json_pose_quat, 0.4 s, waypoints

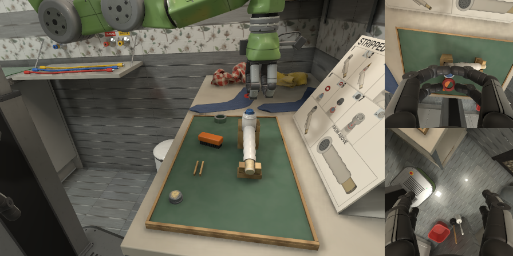R 404 -213 137, 11 6 -99, 76 -65 5, 126, tips 18 -74 147, 18 74 147, -18 74 147, -18 -74 147. L 620 291 161, -1 0 -100, 29 -96 0, 0, tips 18 9 130, 18 -4 130, -18 -18 130, -18 19 130. Base. Camera 686 -239 360, -38 80 -47, 92 39 -7
{"right": {"position": [0.404, -0.213, 0.137], "rotation": [0.004, -0.905, -0.421, -0.063], "gripper": 0.126, "thumb": [0.018, -0.074, 0.147], "index": [0.018, 0.074, 0.147], "middle": [-0.018, 0.074, 0.147], "ring": [-0.018, -0.074, 0.147]}, "left": {"position": [0.620, 0.291, 0.161], "rotation": [0.001, -0.989, -0.147, 0.003], "gripper": 0.000, "thumb": [0.018, 0.009, 0.130], "index": [0.018, -0.004, 0.130], "middle": [-0.018, -0.018, 0.130], "ring": [-0.018, 0.019, 0.130]}, "base": [0.000, 0.000, 0.000]}

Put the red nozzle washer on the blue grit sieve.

{"right": {"position": [0.404, -0.212, 0.137]}, "left": {"position": [0.620, 0.290, 0.132], "rotation": [0.001, -0.990, -0.139, 0.000], "thumb": [0.018, 0.007, 0.129], "index": [0.018, -0.002, 0.129], "middle": [-0.018, -0.016, 0.129], "ring": [-0.018, 0.016, 0.129]}}
